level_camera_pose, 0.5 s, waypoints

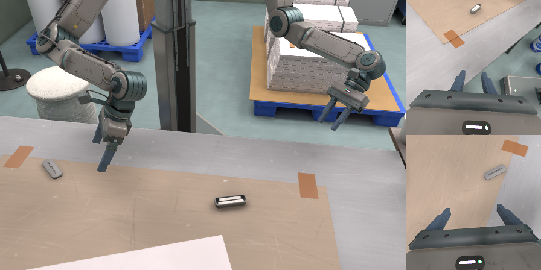R -267 654 685, -45 87 -20, -33 5 94, 110. L 386 678 848, -56 71 -44, -62 -1 78, 37. Camera 754, 1 65 76, 100 -1 0
R433663421455587480467505594110 L596670462444571456438499578037

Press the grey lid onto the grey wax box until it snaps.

R392673433438559448436500577110
